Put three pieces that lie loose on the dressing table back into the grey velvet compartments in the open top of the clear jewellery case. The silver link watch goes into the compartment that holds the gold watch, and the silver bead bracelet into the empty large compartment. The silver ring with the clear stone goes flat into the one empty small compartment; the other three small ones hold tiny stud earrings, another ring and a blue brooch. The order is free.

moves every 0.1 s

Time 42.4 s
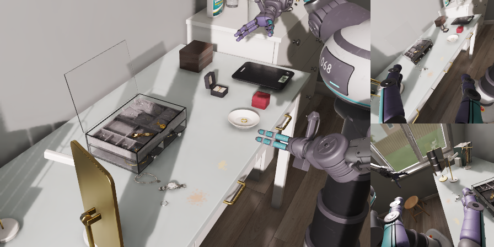C534 R545605508449528418424530558083t500450596i508549597m492549597e559544519 L547625416468544584589544511083t500550596i508451597m492451597e594572350

hold
R494500497502501499500t500504500i500496500m500496500
R483500492505503497500t500507500i500493500m500493500
R470500485508505496500t500510500i500490500m500490500
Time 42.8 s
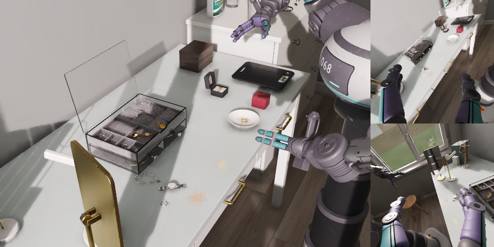C534 R540605506448533421426529561078t500455596i508544597m492544597e558543515 L547625416468544584589544511083t500550596i508451597m492451597e594572350

R460501479511506494500t500511500i500490500m500490500
R460501478512507494500t500509500i500489500m500489500e492495449
R469501480510507495500t500507500i500489500m500489500e495498453
R476502481509506495500t500505500i500490500m500490500
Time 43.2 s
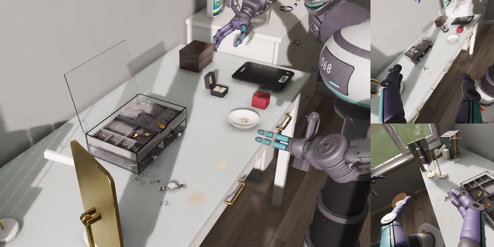C534 R525606497444549433435524572055t500465596i508531597m492531597e555541495 L547625416468544584589544511083t500550596i508451597m492451597e594572350

R479503482509505495500t500505500i500496500m500496500
R477505474513508493500t500506500i500496500m500496500
R473509462519512490500t500501500i500496499m500496499e523506437
R469514456523514488500t500517497i500483496m500483496e529505448
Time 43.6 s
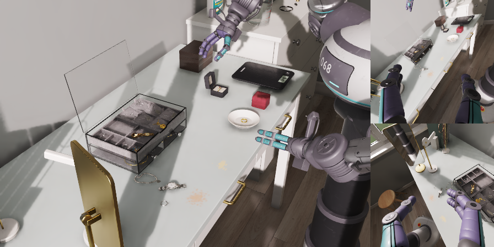C534 R515609487444566450446517582046t500470597i508527597m492527597e559542474 L547625416468544584589544511083t500550596i508451597m492451597e594572350

R466517459523514489500t500499500i500499500m500499500e521503472
R465516464520513491500t500501500e505504489
R466515469516511493500t500498500i500505501m500505501e492509493
R471512476513509495500t500499499i500504500m500504500e487512493
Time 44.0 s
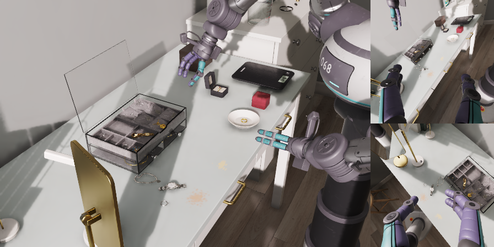C534 R499617470450585485464495593039t500474596i508524597m492524597e563545465 L547625416468544584589544511083t500550596i508451597m492451597e594572350

R479509483509507496500e487512494
R487505490505505498500t500499500e492508497
hold
hold
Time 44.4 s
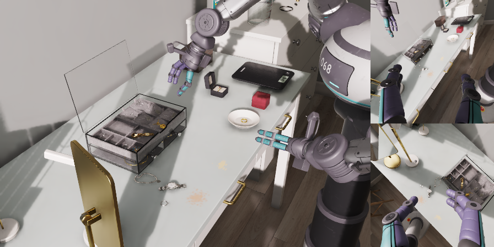C534 R494619467452587494469490595041t500473596i508526596m492526596e559548464 L547625416468544584589544511083t500550596i508451597m492451597e594572350

R501500501500500500500
hold
R500501501 L500501500
R500504500e500504500 L500504500e500504500
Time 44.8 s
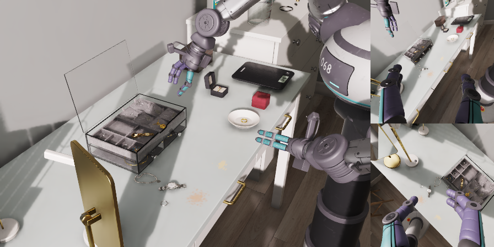C534 R494620467452587494469490595042t500473596i508526596m492526596e559548464 L547625416468544584589544510083t500550596i508451597m492451597e594572350

R500509500e500510500 L500509500e500509500
R500514500e501515499 L501514500e500514500
R500518501e500518500 L501518500e500518500
R501522500e499520501 L500522501e499522499
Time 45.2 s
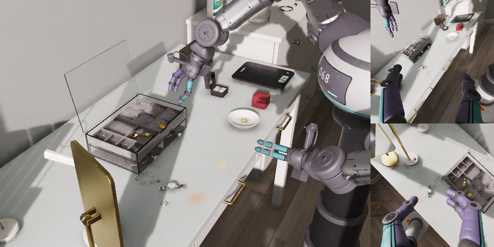C534 R494627467452587494469490595042t500473596i508526596m492526596e559554464 L548632416468544584589544511083t500550596i508451597m492451597e594578350

R501526500e497521502 L500525501e498526499
R500523500e498521501 L500523500e499523499
R500520501e500520500 L500520500e500520500
R500519501e500520500 L500519500e500520500
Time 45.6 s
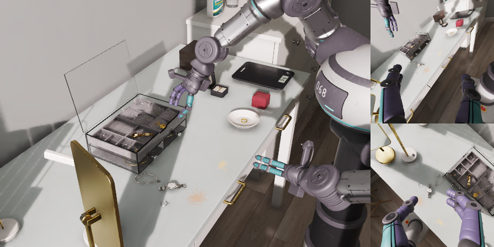C534 R494636467452587494469490595042t500473596i508526596m492526596e558563464 L548642416468544584589544511083t500550596i508451597m492451597e594588350

R500520500e500520501 L500520500e500520500
R500521500e500521501 L500521500e500521500
R500521500e500522500 L500521500e500522500
R501520500e501521499 L500520500e500521500
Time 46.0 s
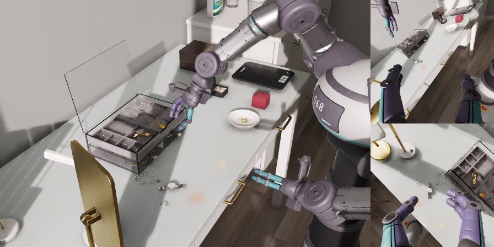C534 R494646467452587494469490595042t500473596i508526596m492526596e558572464 L547651416468544584589544511083t500550596i508451597m492451597e594597350

R501521500e500521500 L500521500e500521500
R500520500e500521500 L500520501e500520500
R500521501e500521500 L500521501e500521500
R500520500e501521500 L500520500e500520500
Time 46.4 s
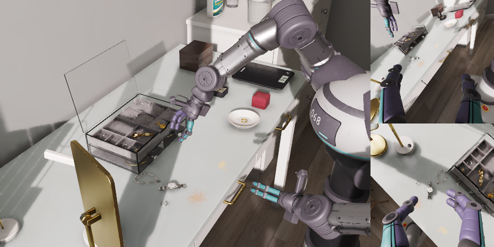C534 R494655467452587494469490595042t500473596i508526596m492526596e558581464 L547660416468544584589544511083t500550596i508451597m492451597e593606350

R500520500e500521500 L500520500e501521500
R500521500e500521500 L501521500e500521500
R500521500e500521500 L501522500e500521500
R500521500e500521500 L500521500e500521500
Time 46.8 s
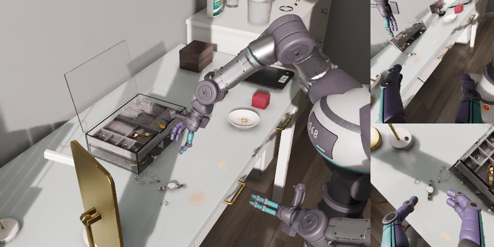C534 R494664467452587494469490595042t500473596i508526596m492526596e558590464 L548669416468544584589544511083t500550596i508451597m492451597e594615350

R500520500e501521500 L500520500e500520500
R500520501e501521499 L500520500e500521500
R500520501e500521499 L500520500e500521500
R501520500e500520500 L500519500e500520500
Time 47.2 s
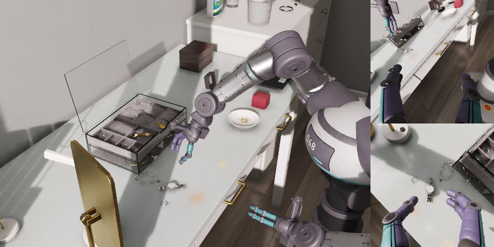C534 R494673467452587494469490595042t500473596i508526596m492526596e558599464 L547678416468544584589544511083t500550596i508451597m492451597e594624350

R501520500e500520500 L500520500e500520500
R500520500e500520500 L501520501e500520500
R500518500e501520500 L500518500e501518500
R500514500e504519498 L500514500e502515501
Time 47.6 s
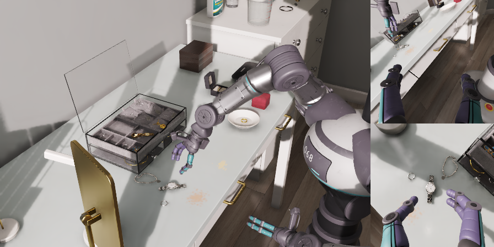C534 R494680467452587494469490595042t500473596i508526596m492526596e558608464 L547686416468544584589544511083t500550596i508451597m492451597e594633350

R500509500e504514498 L500509500e502510501
hold
hold
hold
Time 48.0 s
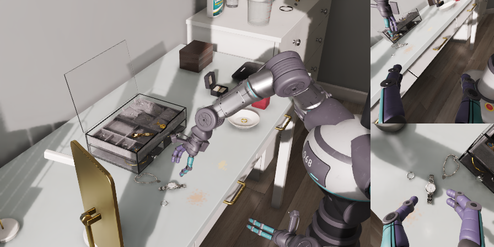C534 R494682467452587494469490595042t500473596i508526596m492526596e559611464 L547688416468544584589544511083t500550596i508451597m492451597e594635350

L500501500
hold
R500501500
R496509499e491503505
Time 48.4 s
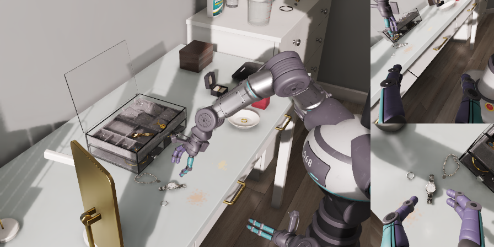C534 R494683467452587494469490595042t500473596i508526596m492526596e559611464 L547688416468544584589544511083t500550596i508451597m492451597e594635350

R491520497e481507510
R489524497e478510511
R490522497e482512508
R494517498
